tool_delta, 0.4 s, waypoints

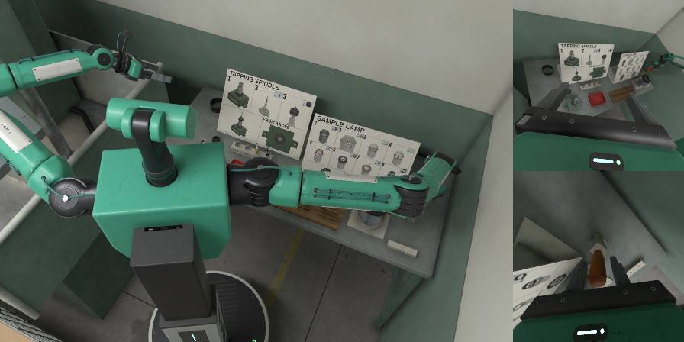R 619 1325 831, -2 100 -4, 46 -2 -89, 44. L -335 936 1098, 76 58 31, 53 -27 -80, 110. Base. Camera 2283, -1 81 59, 100 1 0

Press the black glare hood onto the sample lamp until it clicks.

R500500498500499501500 L499500500500500500500
